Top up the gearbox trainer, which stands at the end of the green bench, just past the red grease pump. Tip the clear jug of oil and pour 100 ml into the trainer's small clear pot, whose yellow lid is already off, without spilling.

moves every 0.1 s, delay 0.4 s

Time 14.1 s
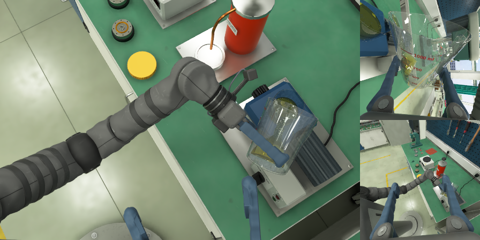C573 R501620263483552584597493524124e567648195 L554724301575539446503417444112e438737304

L493499507506500498500
L492499507506500497500
L491500508506500497500
L490500508506499497500
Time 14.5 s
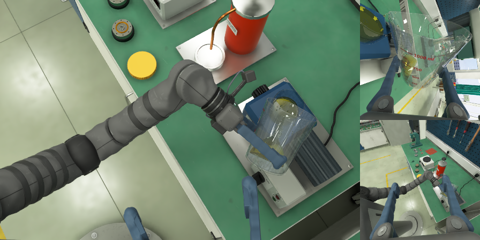C573 R501620263483552584597493524124e567648195 L554725302576540449500421439112e437738303

L490501508507499497500
L489501509508499496500
L487501511510498496500
L484502514511497495500
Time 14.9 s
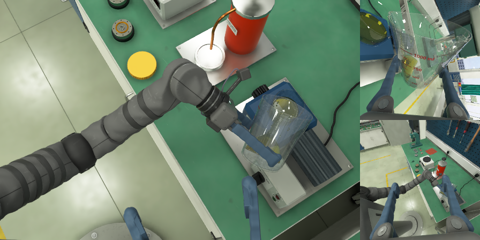C573 R501620263483552584597493524124e567648195 L551725304577541452498425433112e435739305

L481503517513496494500e477511500
L478505519515496494500e474513499
L477505521517495493500
L476506521517494494500
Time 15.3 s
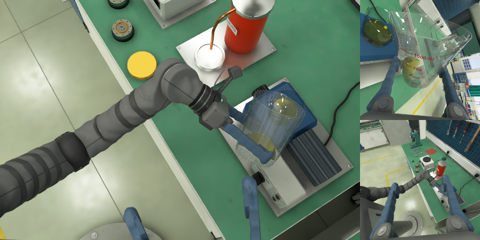C573 R501620263483552584597493524124e567648195 L547725307580542457497432427112e430741306

L476508521517494494500
L476509522517493495500
L475510523517493495500
L475510523516492495500
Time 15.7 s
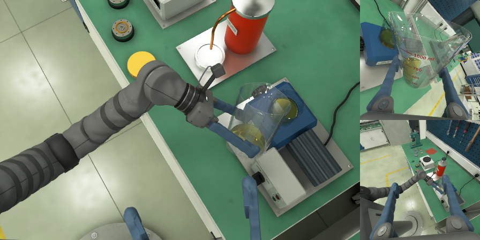C573 R501620263483552584597493524124e567648195 L541726313584543468496445417112e422745306

L474512523516492495500e467514485
L474514523516491496500
L473516524516491497500
L471519525516490497500
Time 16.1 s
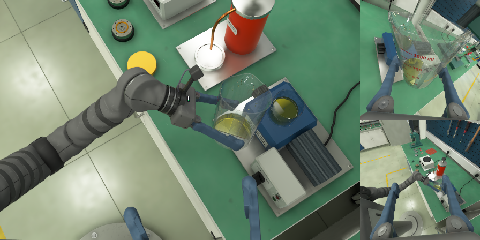C573 R501620263483552584597493524124e567648195 L533729320589542483500462407112e411749305

L470522526515490498500
L469528527514489498500
L468532527512490499500
L470538525508491500500e471510469
